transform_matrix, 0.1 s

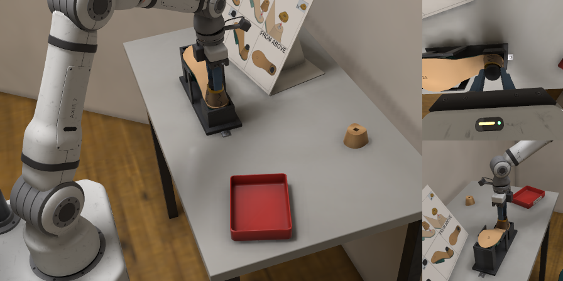R 507 297 126, -1 0 -100, 2 -100 0, 35. Camera 196 -874 957, 18 74 -65, 95 -30 -9
matrix: 1.000 0.021 -0.005 0.507 0.021 -1.000 0.001 0.297 -0.005 -0.001 -1.000 0.126; gripper: 0.035

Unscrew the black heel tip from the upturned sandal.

matrix: 0.932 0.362 0.001 0.506 0.362 -0.932 0.005 0.296 0.003 -0.004 -1.000 0.127; gripper: 0.000
